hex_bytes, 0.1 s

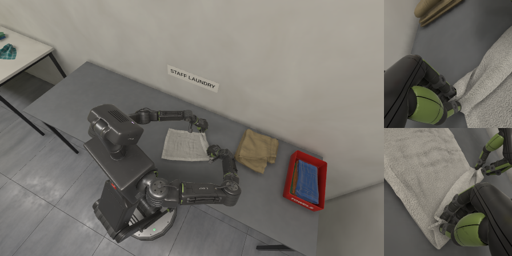R 210 1184 549, -1 100 1, -48 -1 88, 0, tips 15 46 124, 22 60 124, 4 55 127, -12 53 122, -28 54 109. L 159 1181 751, 8 99 9, -100 8 2, 0, tips 18 -34 125, 22 -51 126, 3 -48 126, -13 -47 121, -27 -49 110. Base. Camera 1215, 6 83 55, 100 -7 0

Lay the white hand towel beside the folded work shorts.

800800800800800800FFF7E67268738008738267F388D8277F386680D7F385F80D800800800800800800FF77E68C085A81A74D8407F375A8267FF7908087EB79F80D800800800
